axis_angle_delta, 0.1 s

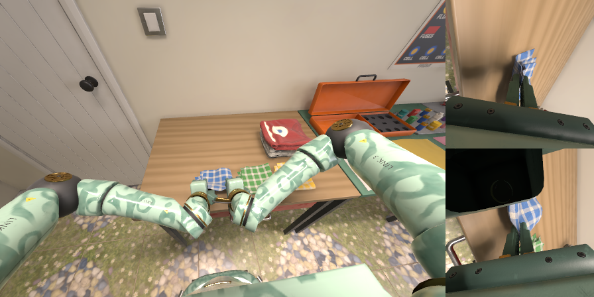R 423 -69 821, 71 11 -69, 70 0 72, 4. L 430 20 824, 72 -11 -69, 69 0 72, 4. Base. Head -8 48. Camera 154 -11 1346, 66 -9 -74, -14 -99 0

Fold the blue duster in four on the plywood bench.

right position: -1.0 -0.1 -0.8; gripper: 0.6
left position: -1.0 0.0 -0.8; rotation: 0.46 -0.40 0.80 0.1; gripper: 0.0
base: 0.0 0.0 0.0
